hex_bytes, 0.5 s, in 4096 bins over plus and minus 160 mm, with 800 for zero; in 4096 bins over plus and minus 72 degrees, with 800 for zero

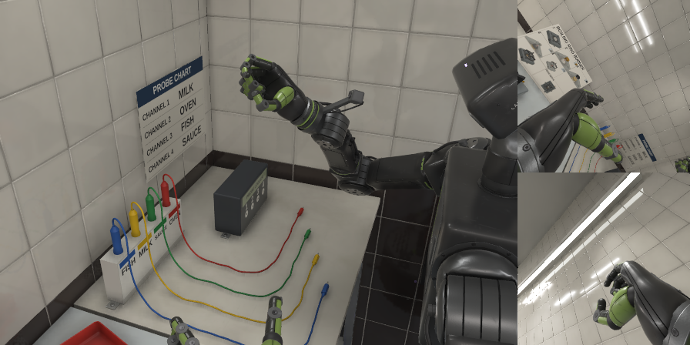R -20 272 818, -69 -18 -70, -40 -71 58, 14, tips 17 26 106, 17 67 108, 6 44 74, -10 40 66, -22 39 60. L -34 419 413, -24 -13 96, 97 -11 22, 96, tips 15 12 123, 21 -106 124, 4 -106 125, -13 -107 122, -28 -104 102. Base. Camera 797, 0 48 88, 100 -1 0

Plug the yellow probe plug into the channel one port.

85A3E29939B383E3DCDA8800800800800800800800800800800800800800800800800800800800800800000800800800800800800800800800800800800800800800800800800
